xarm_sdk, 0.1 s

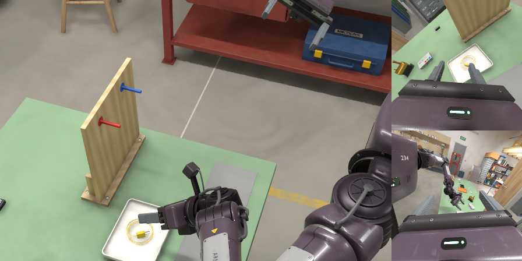R 401 -94 456, -20 98 -7, 90 21 38, 110. L 467 289 146, 77 16 -62, -18 -87 -45, 60. Camera -18 766 1165, 41 -53 -74, -79 -62 0
right.set_servo_cartesian([401.2, -94.4, 455.9, 100.3, -67.1, -177.8])
right.set_gripper_position(850)
left.set_servo_cartesian([466.8, 289.1, 145.7, -143.7, -40.0, -36.7])
left.set_gripper_position(461)

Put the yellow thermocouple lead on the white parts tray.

right.set_servo_cartesian([401.5, -94.3, 455.8, 100.3, -67.1, -177.8])
left.set_servo_cartesian([459.9, 287.7, 158.3, -144.7, -42.3, -34.1])
left.set_gripper_position(770)
